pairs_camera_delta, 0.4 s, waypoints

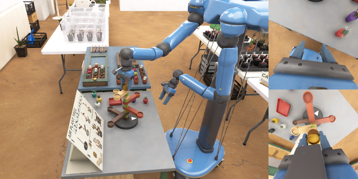R -52 -18 1344, -2 85 53, 79 34 -51, 42. L 211 81 1565, -42 83 36, -34 -51 79, 57. Base. Camera 989, 2 -85 -53

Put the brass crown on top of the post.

R: position x=+0 y=+0 z=+1 grip=+11 | L: position x=+0 y=+0 z=+0 | base forward=+0 left=+0 turn_left=+0.0
